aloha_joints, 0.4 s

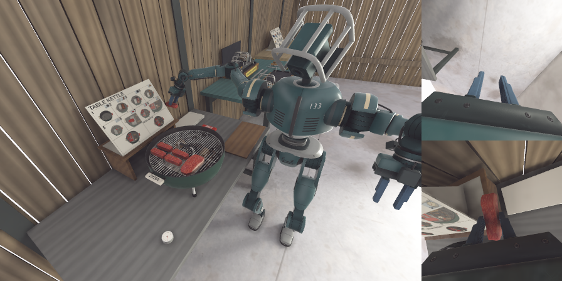R joints 79 139 -85 85 -84 58 42, 49 -788 296, 26 -42 -87, -96 1 -29, 32. L joints 99 73 -71 125 -86 101 50, 391 304 380, 31 0 -95, 1 100 1, 34. Torso joints 384. Base. Camera 887 82 856, -65 -45 -61, -52 85 -7
[1.732, 1.281, -1.231, 2.176, -1.497, 1.758, 0.881, 0.31, 1.379, 2.431, -1.490, 1.492, -1.470, 1.018, 0.729, 0.29, 0.384, 0.000, 0.000, 0.000]

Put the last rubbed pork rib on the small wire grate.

[1.731, 1.282, -1.231, 2.177, -1.497, 1.757, 0.880, 0.31, 1.282, 2.538, -1.311, 1.693, -1.434, 1.122, 0.865, 0.23, 0.385, 0.000, 0.000, 0.000]
